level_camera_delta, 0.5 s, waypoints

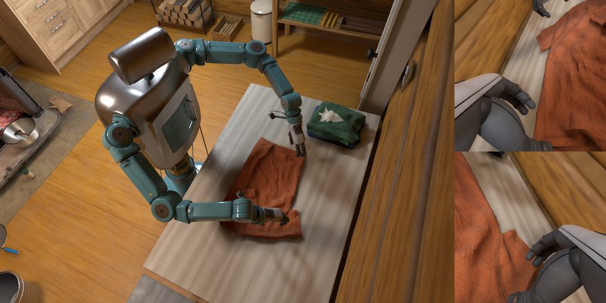R 45 1147 415, 0 100 0, 99 0 11, 56, tips 15 11 125, 21 82 126, 4 81 125. L 176 1146 752, 0 100 0, -32 0 95, 55, tips 15 -12 124, 21 -81 126, 4 -82 125. Base. Camera 1223, -9 83 55, 99 11 0

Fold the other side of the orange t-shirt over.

R499499500500500500501i500500500m500500500 L499499501500500500501t500501501i500500500m500500500 B524500500
